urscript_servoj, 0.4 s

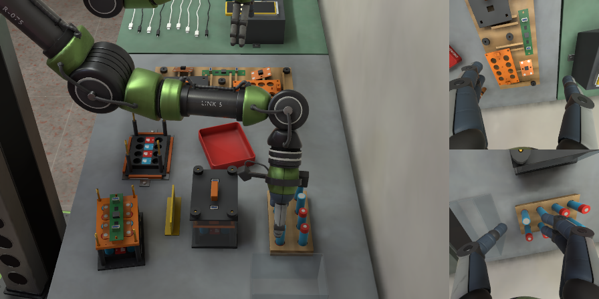R joints -2 34 57 -36 -89 -93, 669 -258 114, -1 6 -100, -9 99 6, 56, tips 0 -38 146, 12 36 147, -12 36 147. L joints 6 7 106 -40 -101 -113, 502 335 173, 0 0 -100, 9 100 0, 126, tips 0 75 145, 12 -74 147, -12 -74 147. Torso joints 783. Base. Camera 705 -1015 1004, -14 71 -69, 98 19 0
servoj([-0.0322, 0.5899, 0.9981, -0.6324, -1.5568, -1.6281]) # right
rq_move(141) # right
set_thumb([0.000, -0.038, 0.146]) # right
set_index([0.012, 0.036, 0.147]) # right
set_middle([-0.012, 0.036, 0.147]) # right
servoj([0.1060, 0.1262, 1.8494, -0.6962, -1.7588, -1.9741]) # left
rq_move(0) # left
set_thumb([0.000, 0.075, 0.145]) # left
set_index([0.012, -0.074, 0.147]) # left
set_middle([-0.012, -0.074, 0.147]) # left
set_torso([0.783])
set_base([0.000, 0.000, 0.0000])

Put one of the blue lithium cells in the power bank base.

servoj([-0.0358, 0.6100, 0.9375, -0.6293, -1.5214, -1.5982]) # right
rq_move(193) # right
set_thumb([0.000, -0.026, 0.145]) # right
set_index([0.012, 0.026, 0.146]) # right
set_middle([-0.012, 0.026, 0.146]) # right
